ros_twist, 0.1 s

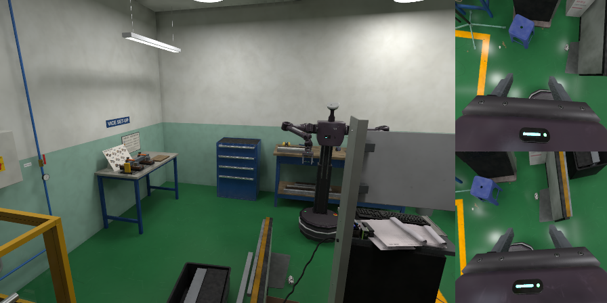R 445 -248 280, 44 -1 -90, -3 -100 0, 75. L 447 251 279, 43 -1 -90, -1 -100 1, 76. Base. Camera 3087 -439 1052, -94 -24 -25, -25 97 0

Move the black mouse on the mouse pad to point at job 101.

right_twist: {linear: {x: 0.000, y: 0.000, z: 0.000}, angular: {x: 0.00, y: 0.00, z: 0.00}}
right_gripper: {position: 0.075}
left_twist: {linear: {x: 0.000, y: 0.000, z: 0.000}, angular: {x: 0.00, y: 0.00, z: 0.00}}
left_gripper: {position: 0.076}
cmd_vel: {linear: {x: 0.000, y: 0.076}, angular: {z: 0.00}}
